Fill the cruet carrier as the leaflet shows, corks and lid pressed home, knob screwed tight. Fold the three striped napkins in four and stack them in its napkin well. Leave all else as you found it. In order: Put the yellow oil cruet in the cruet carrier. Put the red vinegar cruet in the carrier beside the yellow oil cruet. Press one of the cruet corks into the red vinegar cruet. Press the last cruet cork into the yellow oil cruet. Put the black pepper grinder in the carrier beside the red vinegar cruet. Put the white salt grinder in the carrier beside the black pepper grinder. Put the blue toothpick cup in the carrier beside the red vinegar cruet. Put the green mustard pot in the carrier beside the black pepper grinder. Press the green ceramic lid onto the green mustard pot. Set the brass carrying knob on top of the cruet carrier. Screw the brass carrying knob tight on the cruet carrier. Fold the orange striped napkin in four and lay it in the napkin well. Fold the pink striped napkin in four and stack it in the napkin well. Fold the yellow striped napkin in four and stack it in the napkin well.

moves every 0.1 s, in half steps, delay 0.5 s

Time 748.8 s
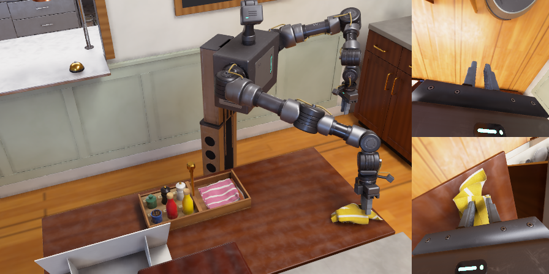C535 R647805554504596473514473405026e592722600 L661782704500600500471500596018e668684758

hold
R500502500
R500504500
R500508500
R499508498
R499508498
R500508500
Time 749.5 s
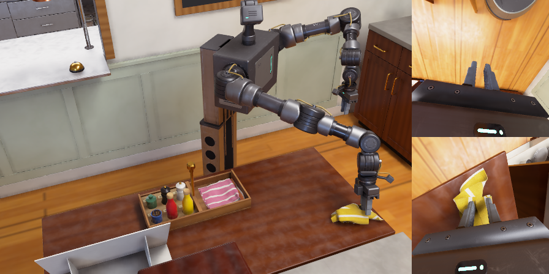C535 R647805554505596473514472405026e592722600 L661782704500600500471500596018e668684758

R500508500
R500508500
R500508500
R501510502
R500510500
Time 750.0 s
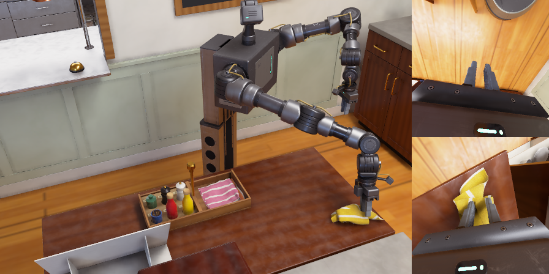C535 R647807554504596473514473405026e593724602 L661782704500600500471500596018e668684758

hold
R500504500
R500502500
hold
hold
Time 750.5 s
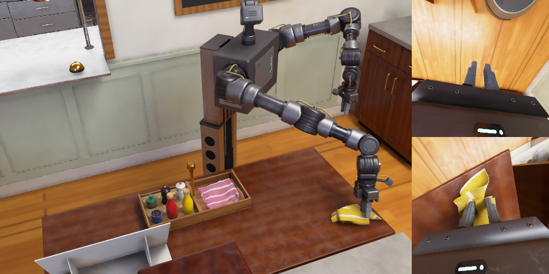C535 R647809554504596473515473405026e594726604 L661782704500600500471500596018e668684758

R500500503500502500497
Re499496496
R500502506500500500500
R500500506500500500497
hold
R498500501500500500497
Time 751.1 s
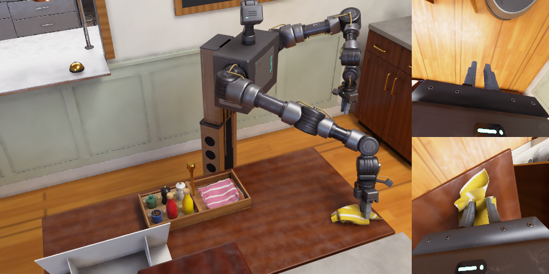C535 R647810554504596473514472405026e594727604 L661782704500600500471500596018e668684758

hold
R500500500500500500497
hold
hold
hold
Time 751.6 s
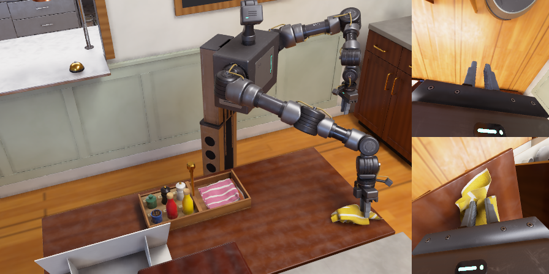C535 R647810555504596473514473405017e593726603 L661782704500600500471500596018e668684758

R500500500500500500497
R498502501500500500496
hold
R498502501500500500497
R500500500
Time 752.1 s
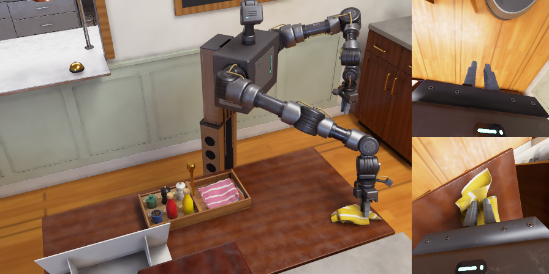C535 R647810555504596473514473405014e593726603 L661782704500600500471500596018e668684758

R500500500500500500497
hold
hold
hold
hold
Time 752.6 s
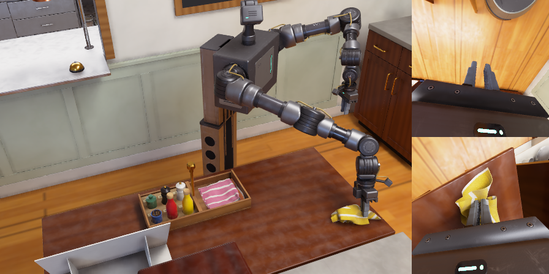C535 R647810555504596473514473405004e593726602 L661782704500600500471500596018e668684758

R498500501500500500508
hold
R500500500
hold
hold
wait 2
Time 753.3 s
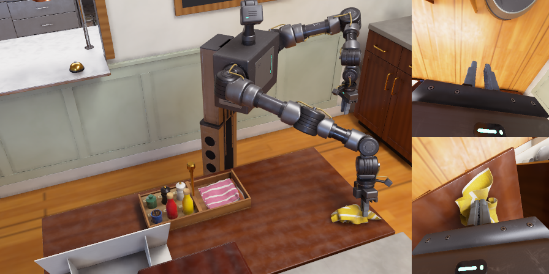C535 R647810555504596473514472405002e593725602 L661782704500600500471500596018e668684758

hold
R500500500500500500505
hold
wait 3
R498498501500498500500
R498494504
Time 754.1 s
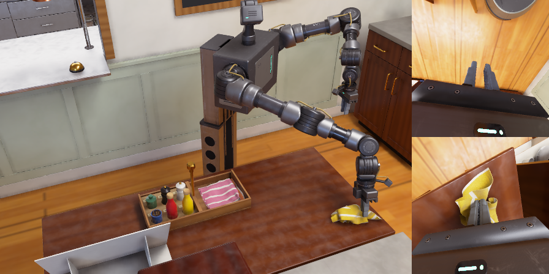C535 R647810555504596473514473405002e593726603 L661782704500600500471500596018e668684758

R497488505498496501500
R495482507497494500500
R496472508497492500500
R495464507499494498500
R492460506
R491456505
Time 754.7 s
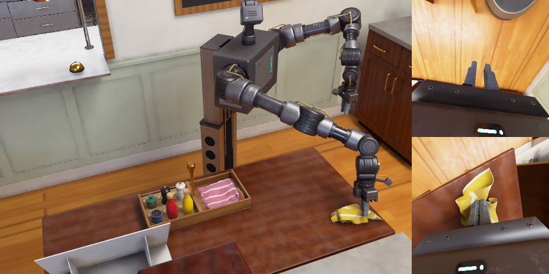C535 R647809556504596472515472405002e592724600 L661782704500600500471500596018e668684758

R492454506
R491456505
R493466504
R494476502
R498488501
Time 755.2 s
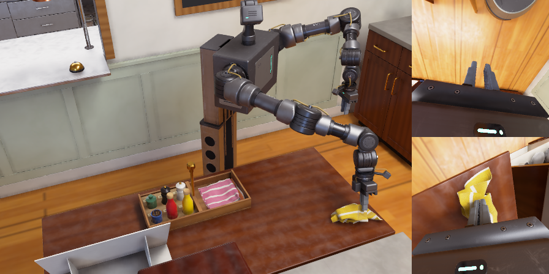C535 R646801557506596471519471406002e586716591 L661782704500600500471500596018e668684758

hold
hold
hold
R497488503500504497500 L499500498498498504513
R495472507503510495500 L499498498495496507500
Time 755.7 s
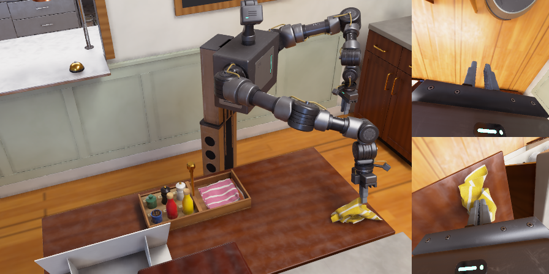C535 R644794558506596471519471406002e583710588 L661782704500600500471500596018e668684758

R493446511505518490500 L499496496492492512500
R490428513508526488500e475448477 L498496494490490519500
R489414518510532487500e471434478 L496496493488488523500
R487412522511536488500e471428485 L496496493487486524500
R486418527511536488500e478426493 L496494493485484526500
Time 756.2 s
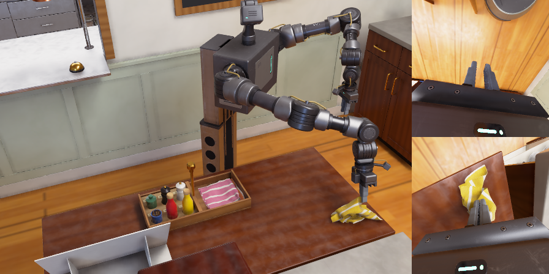C535 R644792558507596472516471406002e582709587 L661782704498600499470500595030e668684759

R487422532511536491500e482428500 L498492491485484526500
R487428534510536494500e485432507 L498494491485486523500
R487432537512538495500e489438512 L498494491485486523500
R487434537512538495500e489436515 L499494490485486526500
R488434539512538492500e487434516 L498492491485486526500
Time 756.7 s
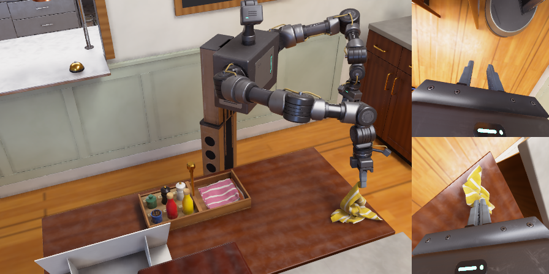C535 R642773563510597477488478403002e576694582 L660781702480597488460503592031e670689767

R490432540512538492500e484432519 L497492490485486526500
R488434539512538495500e484436521 L497492490487486524500
R488434539512538495500e487442522 L499490490487486524500
R488438539510538497500e487448522 L499492490487486524500
R491442542510538497500e489452525 L499492490484484524500
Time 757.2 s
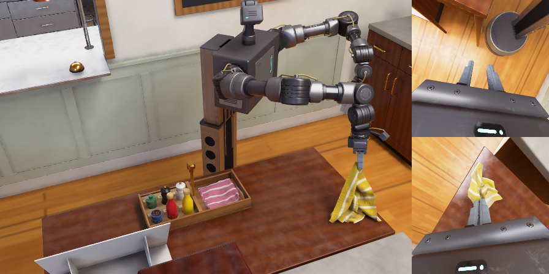C535 R639756572510598482458488410002e572678584 L660779700463589474449504586031e670695776

R492444546509538498500e495452531 L498492488484486524500
R492448546507540499500e497456534 L498492488481486521500
R492448546508540501500e499456535 L496492485480488520500
R492448546508540501500e497458537 L494494481477488519500
R493448548508538501500e495456538 L494494481477488519500
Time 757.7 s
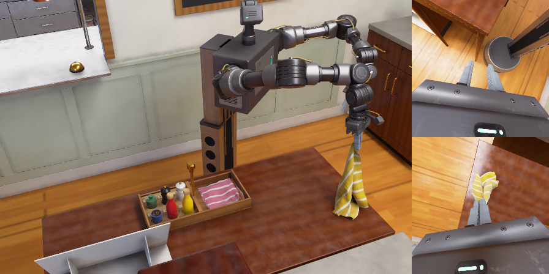C535 R636741581509599488432498427002e569664590 L660777697450576459438501579031e670702782

R493450548506538500500e495460538 L494494481476488518500
R493448548506538500500e494460539 L496492483476488518500
R492448549508540501500e494462539 L494494481476488518500
R492448549508540501500e494468536 L497494481476488518500
R493452551507540502500e493470538 L497492481474488519500
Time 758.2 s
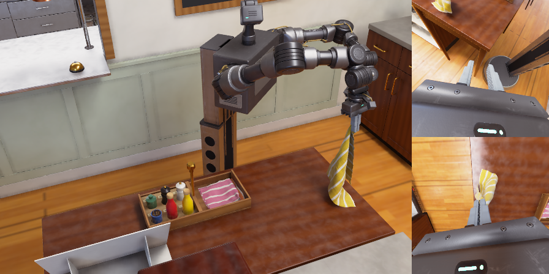C535 R635729592506599492412502453002e568654598 L659776693443559443430502572031e669712789

R493456553506538500500e495470538 L496492483474488519500
R494462558504540502500e495468544 L496492483476488518500
R494466560504540502500e497472542 L497492484476488518500
R493466563503540503500e498476541 L497492484476488518500
R493466563504538502500e497476542 L497494484477488519500
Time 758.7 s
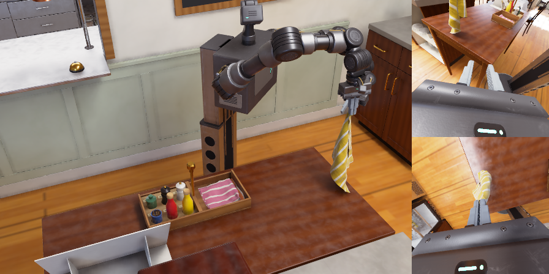C535 R633716604504600496401503484002e567645607 L658774689442537428423505564031e666723795

R495466562504538502500e496478545 L497492481476488518500
R494468560504540502500e495478546 L499492483476488518500
R494468560501540502500e497480542 L498492486476488518500
R495470556501536502500e497482539 L498492488479488518500
R495476544501528502500e497486531 L497496490483492514500
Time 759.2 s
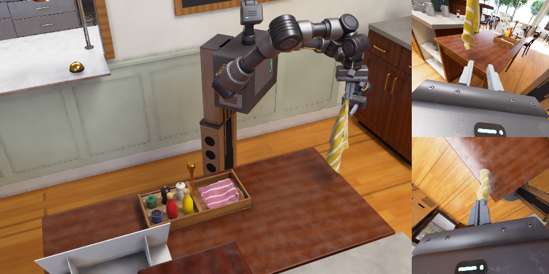C535 R632708619502600498401502517002e566638617 L657772685446514417417504555031e663735798

R496484529503518500500e497490524 L498496491489494509500
R499492514503510500500 L500498494493496504500
hold
hold
hold
